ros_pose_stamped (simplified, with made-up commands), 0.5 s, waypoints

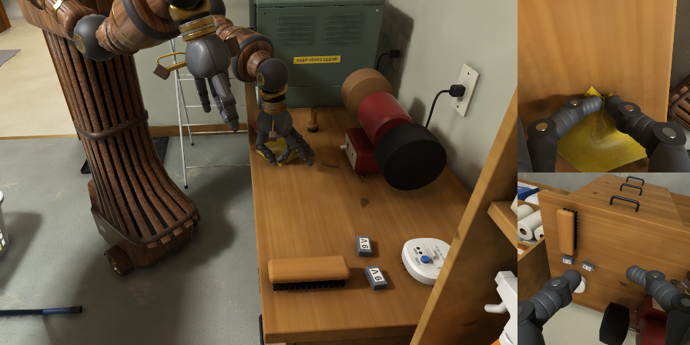R 787 -200 269, 34 4 -94, -82 50 -28, 44, tips 0 -31 145, 23 102 129, 0 30 147, -23 103 129. L 703 42 21, 4 2 -100, -84 -54 -5, 1, tips 0 10 144, 23 -93 137, 0 -9 146, -23 -95 135. Camera 1242 -628 600, -54 60 -59, 75 66 -1
right_pose: {position: {x: 0.7867, y: -0.1997, z: 0.2685}, orientation: {x: -0.494, y: 0.851, z: -0.070, w: 0.161}}
right_gripper: {position: 0.0435}
right_thumb: {thumb_x: 0.0000, thumb_y: -0.0315, thumb_z: 0.1448}
right_index: {index_x: 0.0230, index_y: 0.1023, index_z: 0.1292}
right_middle: {middle_x: 0.0000, middle_y: 0.0297, middle_z: 0.1467}
right_ring: {ring_x: -0.0230, ring_y: 0.1026, ring_z: 0.1293}
left_pose: {position: {x: 0.7032, y: 0.0423, z: 0.0213}, orientation: {x: -0.879, y: 0.477, z: -0.012, w: 0.019}}
left_gripper: {position: 0.0010}
left_thumb: {thumb_x: 0.0000, thumb_y: 0.0097, thumb_z: 0.1442}
left_index: {index_x: 0.0230, index_y: -0.0933, index_z: 0.1370}
left_middle: {middle_x: 0.0000, middle_y: -0.0090, middle_z: 0.1455}
left_ring: {ring_x: -0.0230, ring_y: -0.0954, ring_z: 0.1354}

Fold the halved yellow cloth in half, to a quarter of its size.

right_pose: {position: {x: 0.7866, y: -0.1997, z: 0.2686}, orientation: {x: -0.494, y: 0.851, z: -0.070, w: 0.161}}
right_thumb: {thumb_x: 0.0000, thumb_y: -0.0313, thumb_z: 0.1445}
right_index: {index_x: 0.0230, index_y: 0.1024, index_z: 0.1291}
right_middle: {middle_x: 0.0000, middle_y: 0.0298, middle_z: 0.1466}
right_ring: {ring_x: -0.0230, ring_y: 0.1021, ring_z: 0.1293}
left_pose: {position: {x: 0.7036, y: 0.0422, z: 0.0232}, orientation: {x: -0.878, y: 0.478, z: -0.013, w: 0.019}}
left_gripper: {position: 0.0106}
left_thumb: {thumb_x: 0.0000, thumb_y: 0.0164, thumb_z: 0.1447}
left_index: {index_x: 0.0230, index_y: -0.1006, index_z: 0.1312}
left_middle: {middle_x: 0.0000, middle_y: -0.0143, middle_z: 0.1461}
left_ring: {ring_x: -0.0230, ring_y: -0.1004, ring_z: 0.1304}
